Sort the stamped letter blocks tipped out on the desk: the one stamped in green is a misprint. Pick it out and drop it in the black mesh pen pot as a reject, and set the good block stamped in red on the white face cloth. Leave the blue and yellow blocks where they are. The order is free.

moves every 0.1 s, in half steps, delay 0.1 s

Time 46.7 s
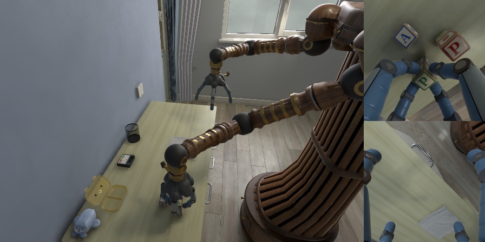C534 R550660547500600500481500402195t500390679i609500679m500609679r391500679e622601622 L496695382500600500519500598031t500526679i526500680m500475680r475500680e574640450

Lt500494497i490500495m500510495r510500495
Lt500490494i484500491m500516491r516500491
L502490498t500488494i483500491m500517491r517500491
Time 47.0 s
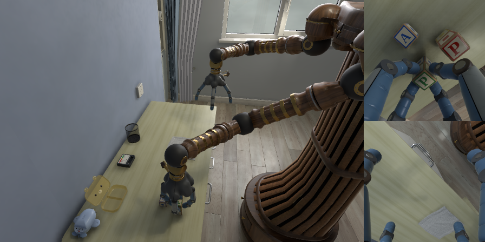C534 R550660547500600500481500402195t500390679i609500679m500609679r391500679e622601622 L496695382500600500519500598030t500526679i525500679m500476679r476500679e574640450

L502472498t500489494m500517491r517500491
L500456498
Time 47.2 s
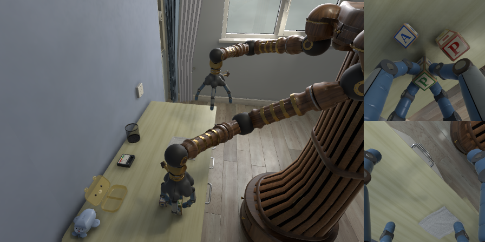C534 R550660547500600500481500402195t500390679i609500679m500609679r391500679e622601622 L496694382500600500519500598029t500525678i525500678m500476679r476500679e574640450

L502444498e476460515
L502452498e473454521
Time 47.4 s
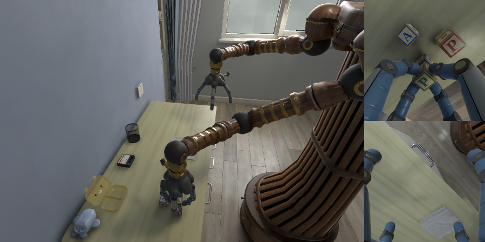C534 R550660547500600500481500402195t500390679i609500679m500609679r391500679e622601622 L496690382500600500519500598029t500525678i525500678m500477679r476500679e572638451

Le484472512
L502496500
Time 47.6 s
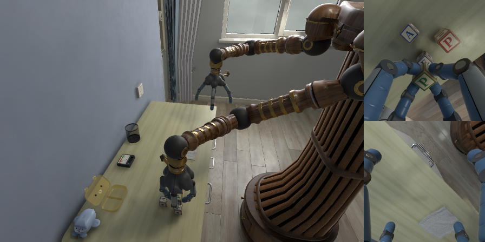C534 R550660547500600500481500402195t500390679i609500679m500609679r391500679e622601622 L496684382499600500519500598029t500525678i525500678m500477679r476500678e570633453

hold
hold
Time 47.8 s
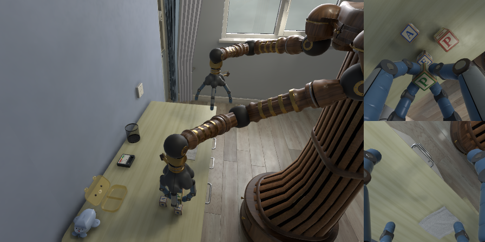C534 R550660547500600500481500402195t500390679i609500679m500609679r391500679e622601622 L496684382500600500519500598029t500525678i525500678m500477679r476500678e569632454

L490490520502500502500
L477482543502500506500
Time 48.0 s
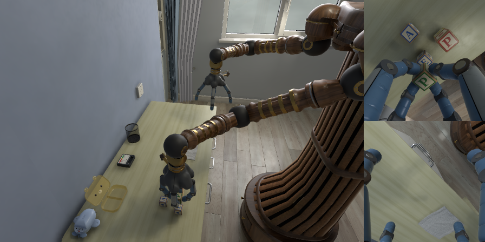C534 R550660547500600500481500402195t500390679i609500679m500609679r391500679e622601622 L496684382500600500519500598029t500525678i525500678m500477679r476500678e569632454

L464478565504500510500
L456482579506500512500
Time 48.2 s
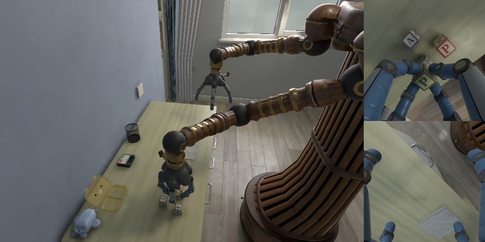C534 R550660547500600500481500402195t500390679i609500679m500609679r391500679e622601622 L492681389497600501519500598029t500525678i525500678m500476679r476500678e570630458

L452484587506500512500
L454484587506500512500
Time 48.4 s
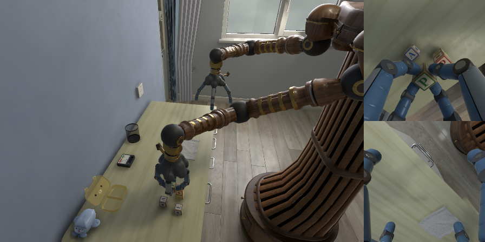C534 R550660547500600500481500402195t500390679i609500679m500609679r391500679e622601622 L488680396493600503519498598029t500525678i525500678m500477679r476500678e571629460

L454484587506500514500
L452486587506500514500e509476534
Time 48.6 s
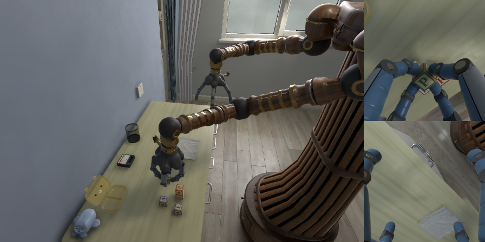C534 R550660547500600500481500402195t500390679i609500679m500609679r391500679e622601622 L482678406489599505519497598029t500525678i525500678m500477679r476500678e572627464

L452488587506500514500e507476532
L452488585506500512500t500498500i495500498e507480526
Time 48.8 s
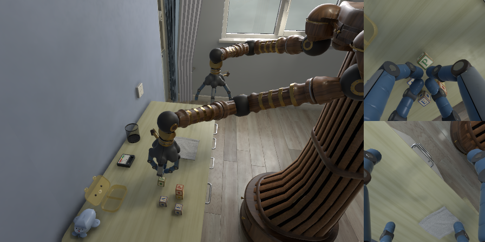C534 R550660547500600500481500402195t500390679i609500679m500609679r391500679e622600622 L476677416484599506519497598008t500516674i513500672m500488672r488500672e573624469

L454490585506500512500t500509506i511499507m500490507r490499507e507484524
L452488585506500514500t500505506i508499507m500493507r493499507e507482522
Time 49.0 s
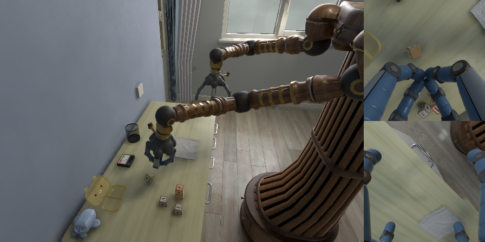C534 R550660547500600500481500402195t500390679i609500679m500609679r391500679e622601622 L471676426480598508520496598006t500515673i512501672m500489672r489501672e574622472

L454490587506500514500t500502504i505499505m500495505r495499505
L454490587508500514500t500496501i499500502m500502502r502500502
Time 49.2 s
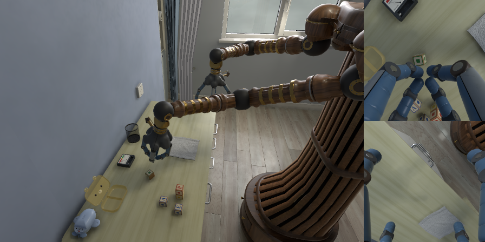C534 R550660547500600500481500402195t500390679i609500679m500609679r391500679e622601622 L465675436475596510520495598018t500521678i518500677m500483677r483500677e575620475

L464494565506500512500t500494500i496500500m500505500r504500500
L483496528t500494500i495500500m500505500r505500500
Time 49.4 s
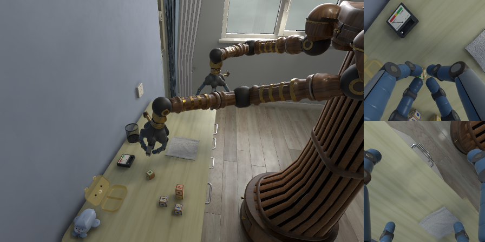C534 R550660547500600500481500402195t500390679i609500679m500609679r391500679e622600622 L458673448470595513520493598015t500518679i518500679m500483679r483500679e576618477

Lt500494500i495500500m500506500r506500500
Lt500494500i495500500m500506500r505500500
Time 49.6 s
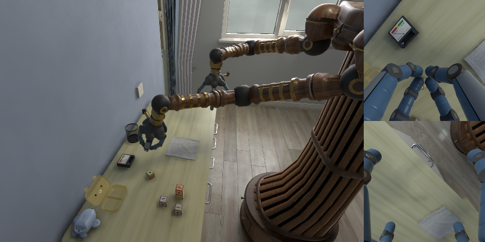C534 R550660547500600500481500402195t500390679i609500679m500609679r391500679e622600622 L457673450469594513520493598010t500515679i516500679m500486679r485500679e576618477

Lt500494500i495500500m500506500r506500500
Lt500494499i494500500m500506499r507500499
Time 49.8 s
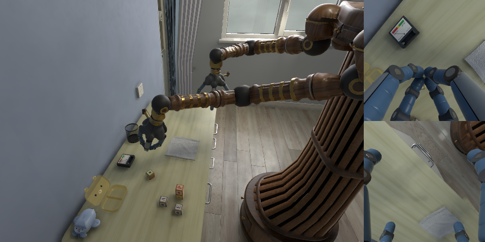C534 R550660547500600500481500402195t500390679i609500679m500609679r391500679e622600622 L457673450468594513520493598004t500512680i514500680m500488680r488500680e576618477

L502500494498502498500t500503498i501500499m500497498r498500498
L502506484496510496500t500513501i507500499m500491498r492500498
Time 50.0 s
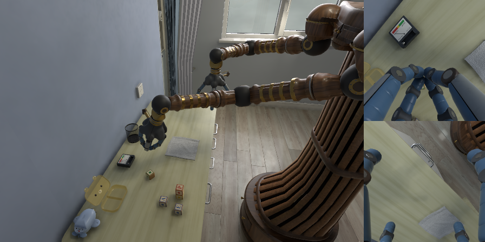C534 R550660547500600500481500402195t500390679i609500679m500609679r391500679e622600622 L457673450468594513520493598003t500511681i513500681m500489681r488500681e576618477

L505514472494518492500t500516500i513500498m500485498r485500498
L507522462492526488500t500516500i517500500m500482500r482500500
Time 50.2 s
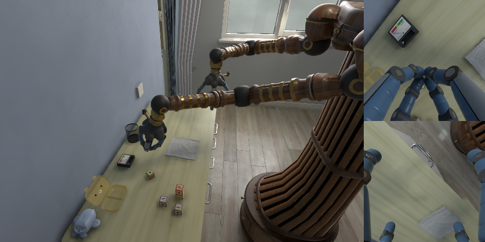C534 R550660547500600500481500402195t500390679i609500679m500609679r391500679e622600622 L457674448470595512523495597009t500515680i514500679m500486679r486500679e575618476

L505526458490530486500t500512498i515500500m500484500r484500500
L505528458488530486500
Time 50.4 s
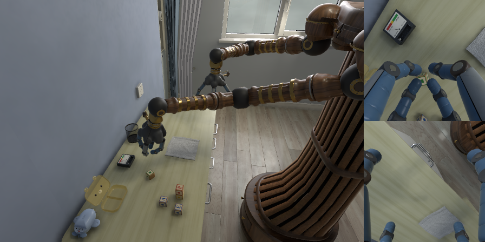C534 R550660547500600500481500402195t500390679i609500679m500609679r391500679e622600622 L458676445476596512532496595031t500527680i524500679m500476679r476500679e573619472

L507528460488530486500i505500500
L507528462488530486500
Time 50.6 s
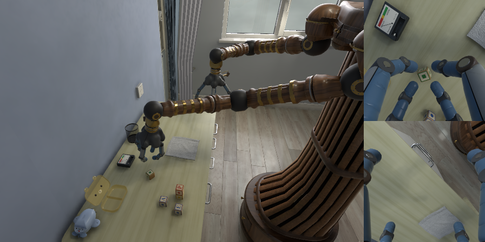C534 R550660547500600500481500402195t500390679i609500679m500609679r391500679e622600622 L458680440483598510543498590045t500533679i531500679m500468679r468500679e569619467

L505528464488530486500
L505528468488530486500
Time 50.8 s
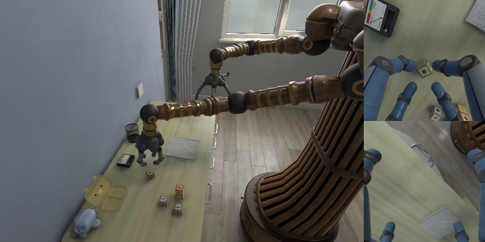C534 R550660547500600500481500402195t500390679i609500679m500609679r391500679e622600622 L459683436489599507553500585048t500534679i533500679m500466679r466500679e566620463

L505526476490526488500
L502520486494518492500
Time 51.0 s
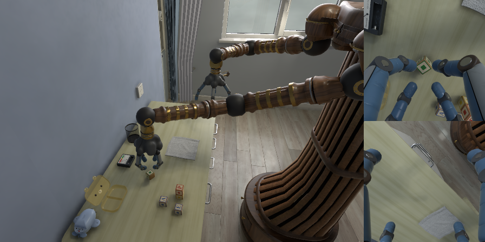C534 R550660547500600500481500402195t500390679i609500679m500609679r391500679e622600622 L460686432496600503563500578048t500534679i533500679m500466679r466500679e564620458

L502512492496510496500
hold
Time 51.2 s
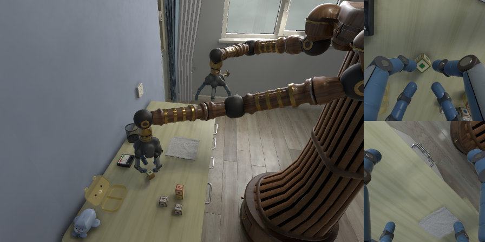C534 R550660547500600500481500402195t500390679i609500679m500609679r391500679e622600622 L460689431499600501569500573048t500534679i533500679m500466679r466500679e562620455

L502500498
hold
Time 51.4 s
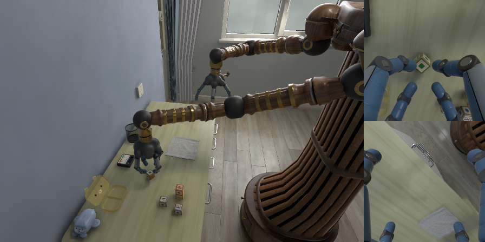C534 R550660547500600500481500402195t500390679i609500679m500609679r391500679e622600622 L460690431500600500570500572048t500534679i533500679m500466679r466500679e562620455

hold
L496516498
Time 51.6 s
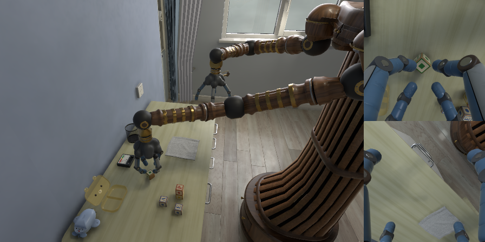C534 R550660547500600500481500402195t500390679i609500679m500609679r391500679e622600622 L460690431500600500570500572048t500534679i533500679m500466679r466500679e562620454

L492536500
L494546498
